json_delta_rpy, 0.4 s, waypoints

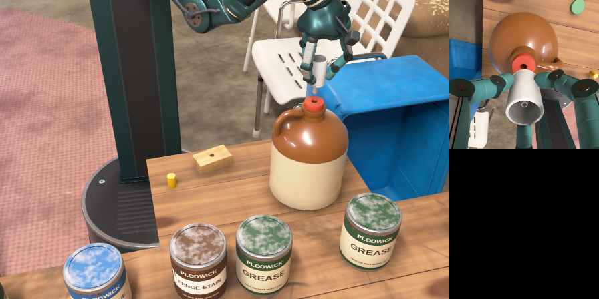R 499 401 1001, 0 -1 -100, -26 -97 1, 28, tips 0 -22 151, 20 11 151, -20 11 151. Camera 1323 89 1521, -76 11 -64, 16 99 -2

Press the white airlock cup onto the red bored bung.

{"arm": {"position": {"x": 0.7, "y": 0.6, "z": -8.0}, "rotation": {"roll": 0.8, "pitch": 0.3, "yaw": -0.2}, "grip": 0.09, "thumb": {"thumb_x": 0.0, "thumb_y": 23.3, "thumb_z": -12.4}, "index": {"index_x": -29.5, "index_y": -17.2, "index_z": -20.2}, "middle": {"middle_x": 29.5, "middle_y": -17.1, "middle_z": -20.1}}}
